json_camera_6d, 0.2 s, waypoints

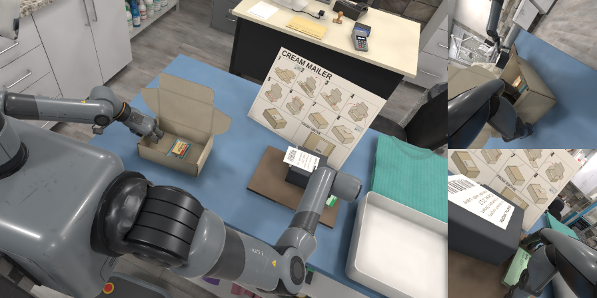R 362 150 1069, -13 60 79, 59 -59 55, 96, tips 17 -12 122, 29 105 124, 6 105 124, -18 106 121. L -268 -43 1106, 4 33 94, -96 -25 13, 35, tips 17 -21 124, 26 -72 125, 6 -72 125, -13 -40 67. Base. Camera 1767, 12 -62 -78
{"right": {"position": [0.362, 0.150, 1.069], "rotation": [-0.798, -0.534, 0.281, 0.590, -0.593, 0.548], "gripper": 0.096, "thumb": [0.017, -0.012, 0.122], "index": [0.029, 0.105, 0.124], "middle": [0.006, 0.105, 0.124], "ring": [-0.018, 0.106, 0.121]}, "left": {"position": [-0.268, -0.043, 1.106], "rotation": [-0.277, 0.909, -0.311, -0.960, -0.248, 0.131], "gripper": 0.035, "thumb": [0.017, -0.021, 0.124], "index": [0.026, -0.072, 0.125], "middle": [0.006, -0.072, 0.125], "ring": [-0.013, -0.040, 0.067]}, "base": [0.000, 0.000, 0.000]}

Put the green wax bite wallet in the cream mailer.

{"right": {"position": [0.360, 0.158, 1.076], "rotation": [-0.797, -0.536, 0.280, 0.589, -0.584, 0.559], "gripper": 0.093, "thumb": [0.017, -0.003, 0.124], "index": [0.029, 0.103, 0.125], "middle": [0.006, 0.102, 0.124], "ring": [-0.018, 0.103, 0.121]}, "left": {"position": [-0.268, -0.036, 1.111], "rotation": [-0.281, 0.903, -0.325, -0.959, -0.254, 0.125], "gripper": 0.035, "thumb": [0.017, -0.021, 0.123], "index": [0.025, -0.072, 0.125], "middle": [0.006, -0.072, 0.125], "ring": [-0.013, -0.041, 0.070]}, "base": [0.000, 0.000, 0.000]}
